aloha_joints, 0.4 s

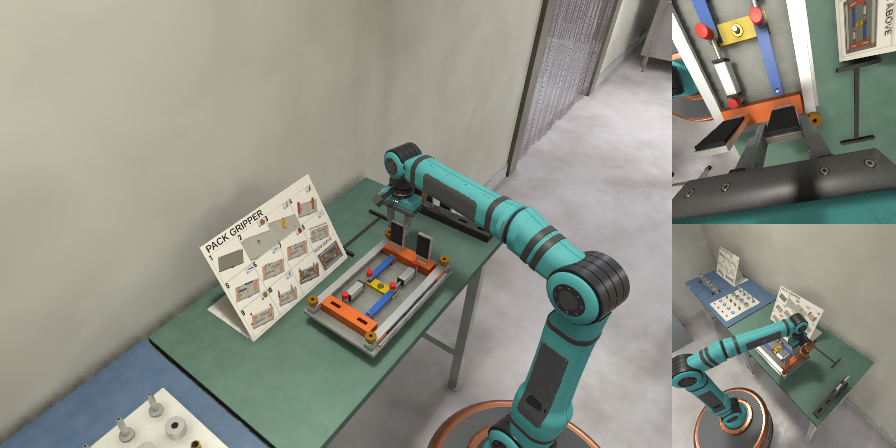R joints 16 -5 98 0 87 75, 584 -146 175, 0 0 -100, 100 -1 0, 44. Base. Camera -21 850 1130, 50 -59 -63, -77 -63 -2
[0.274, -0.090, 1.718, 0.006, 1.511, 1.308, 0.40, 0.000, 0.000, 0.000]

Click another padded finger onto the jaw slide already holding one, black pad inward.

[0.272, -0.091, 1.715, -0.003, 1.514, 1.302, 0.52, 0.000, 0.000, 0.000]
